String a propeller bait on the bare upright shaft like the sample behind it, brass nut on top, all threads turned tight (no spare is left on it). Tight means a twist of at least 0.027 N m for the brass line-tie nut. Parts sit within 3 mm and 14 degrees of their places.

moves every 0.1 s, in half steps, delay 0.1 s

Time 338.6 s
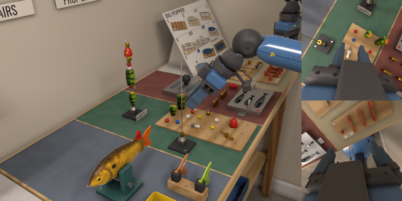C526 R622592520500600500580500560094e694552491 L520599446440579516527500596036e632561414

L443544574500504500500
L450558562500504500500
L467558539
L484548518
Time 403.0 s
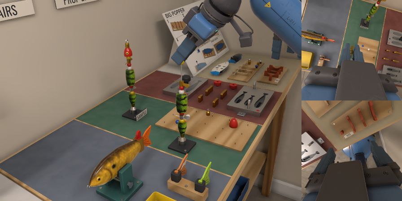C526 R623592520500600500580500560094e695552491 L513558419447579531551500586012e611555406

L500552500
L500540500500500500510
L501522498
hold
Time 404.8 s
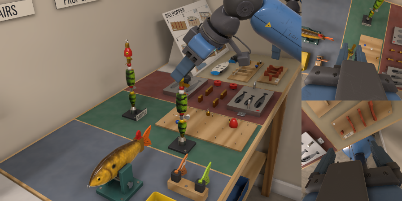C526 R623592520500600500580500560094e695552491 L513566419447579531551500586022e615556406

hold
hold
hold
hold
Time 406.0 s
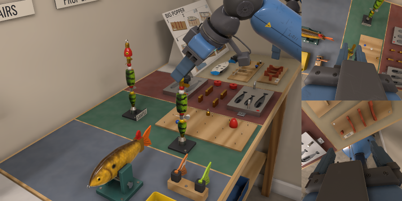C526 R623592520500600500580500560094e695552491 L513566419447579531551500586022e615556406

L505498498500500500514
L529486488
L553478480500502500500
L564490491500506500500
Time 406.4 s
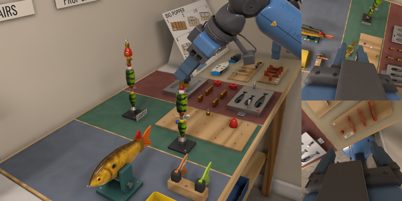C526 R622592520500600500580500560094e695552491 L519564416447579531551500586036e619558406

L567512511500510500500
L566538535500514500500
L566556552501516498500
L563566557500518500500
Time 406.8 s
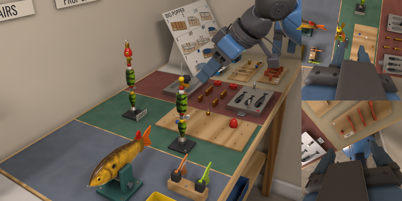C526 R623592520500600500580500560094e695552491 L532569421450579536558500581036e629561407

L560572556500518500500
L559574551500516500500
L559576547500514500500
L555582541500514500500
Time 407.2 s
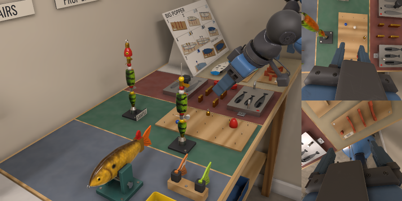C526 R623592520500600500580500560094e695552491 L547587434455579542569501573036e650563409

L548588536500512500500
L535594527501508498500
L521592517503506499500
L510574506
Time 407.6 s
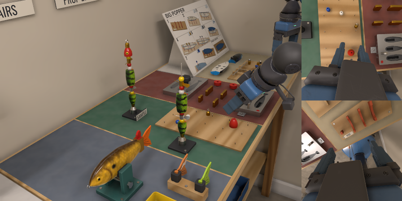C526 R623592520500600500580500560094e695552491 L555607440458579545574500568036e659562409

L504552501
L501528498
hold
hold
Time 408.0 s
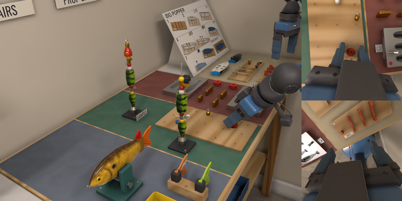C526 R623592520500600500580500560094e695552491 L555615440458579546574500568036e659562409

hold
L500500500498500499482
L500502500
hold
hold
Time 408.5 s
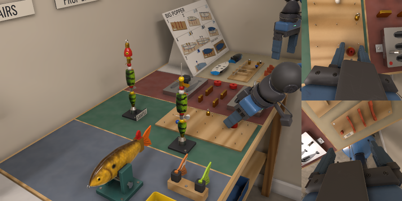C526 R623592520500600500580500560094e695552491 L555615440459579545574500568036e659562408

L500500500
hold
hold
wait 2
L500466500
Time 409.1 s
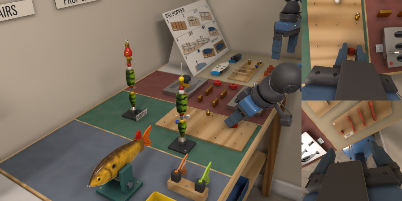C526 R623592520500600500580500560094e695552491 L555615440459579545574500568024e659562409

L498428499500496500500
L494408498500492500500
L493400495500488500500
L488396493502482501500
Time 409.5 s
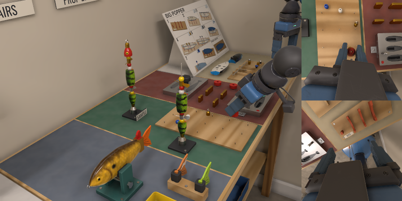C526 R623592520500600500580500560094e695552491 L554602440457579544572500570024e659562408

L482398491502478501500
L475400486500474500500
L470402484500470500500
L464408482500466500500
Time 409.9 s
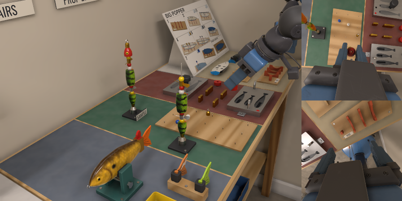C526 R623592520500600500580500560094e695552491 L550577437449579535557500582024e651563409

L458414477500466500500
L451422472500466500500
L444432467500464500500
L431446462500464500500
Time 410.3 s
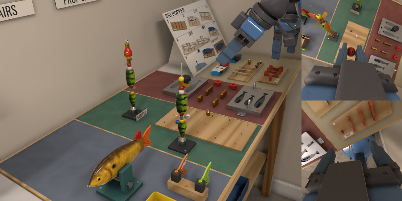C526 R623592520500600500580500560094e695552491 L542561433443579523537500593024e639562410

L418460457500468500500
L413478453500474500500
L415494454499478502500
L429506461499486502500
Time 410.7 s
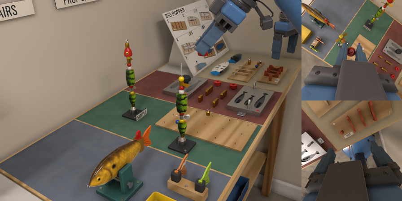C526 R623592520500600500580500560094e695552491 L522552423439579508511499599024e617557412

L448510473499492502500
L474506485
hold
hold
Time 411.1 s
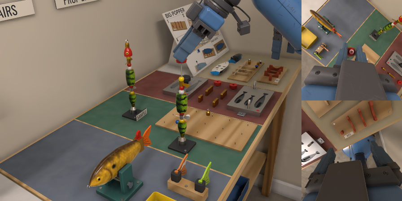C526 R622592520500600500580500560094e695552490 L513553417438579504506500600024e613555411

hold
L502508501
L500514500
hold
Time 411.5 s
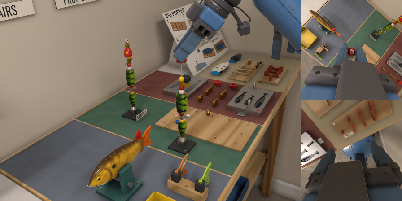C526 R623592520500600500580500560094e695552491 L513554418438578504506500600024e614556411

hold
L502500501
hold
L500502500
L500518500
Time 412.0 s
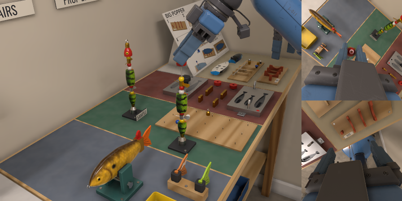C526 R623592520500600500580500560094e695552491 L513555418438578504506500600024e614556411

L500534500
L500536500
L500528500500500500511
hold
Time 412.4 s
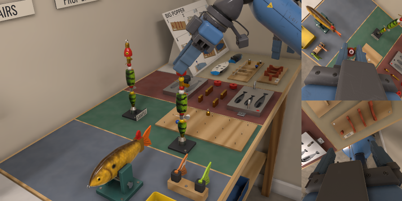C526 R623592520500600500580500560094e695552491 L513563418438579504506500600023e618557411

hold
hold
L500500500
hold
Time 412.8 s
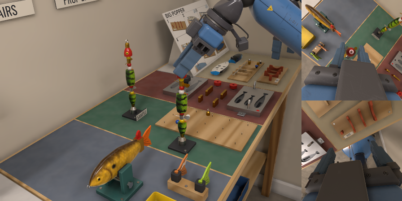C526 R623592520500600500580500560094e695552491 L513563418438579504506500600035e618557411

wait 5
L504496500
L527474498
L548450498500502500485
L562446505499504497500
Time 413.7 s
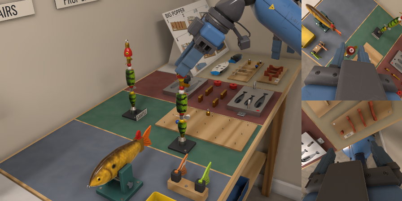C526 R622592520500600500580500560094e695552491 L517559418438579504506500600035e619558411

L565460515500508496500
L554496532499514491500
L537532549499520487500
L523562561496526483500
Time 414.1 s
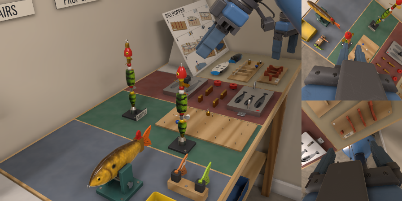C526 R623592520500600500580500560094e695552491 L528553421441580507512500599020e622559411

L519580568495528481500
L516584569494528476500
L516582564492526476500
L515576555491524475500
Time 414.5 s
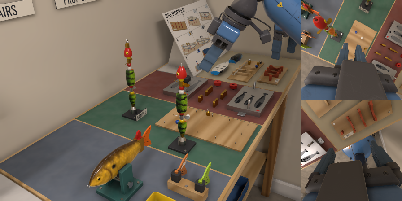C526 R623592520500600500580500560094e695552491 L533572437458590515534500594020e624559415

L516574552489524474500
L518572548487522473500
L518572546487522473500
L517574543485520473500
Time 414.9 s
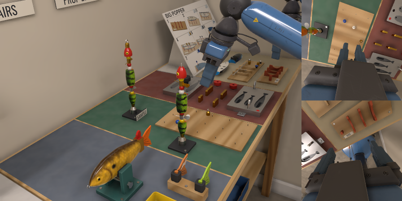C526 R623592520500600500580500560094e695552490 L537588448479597511550501586020e620558419

L519580540484518474500
L515590532487516480500
L510592523491512486500
L506574513494506493500
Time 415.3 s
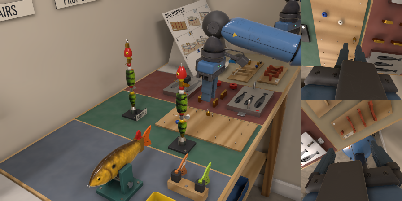C526 R623592520500600500580500560094e695552490 L540607456498600502561500579020e614555424

L503552503
L500526500500500500500
hold
hold
